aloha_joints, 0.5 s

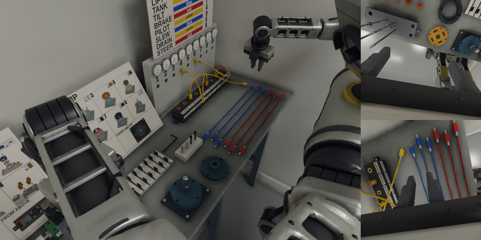R joints 74 78 -74 107 69 -97 -54, 404 -456 180, 6 -32 -95, -99 13 -11, 22. L joints -16 118 21 100 117 -89 19, 386 406 317, 0 0 -100, 0 -100 0, 110. Torso joints 435. Base. Camera 117 502 735, 45 -60 -67, -82 -57 -4
[-0.277, 2.057, 0.373, 1.746, 2.041, -1.546, 0.329, 1.00, 1.292, 1.362, -1.292, 1.864, 1.203, -1.689, -0.951, 0.20, 0.435, 0.000, 0.000, 0.000]

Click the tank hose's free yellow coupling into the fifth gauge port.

[-0.280, 2.058, 0.374, 1.745, 2.041, -1.545, 0.328, 1.00, 1.211, 1.332, -1.431, 1.482, 1.260, -1.542, -0.900, 0.20, 0.435, 0.000, 0.000, 0.000]
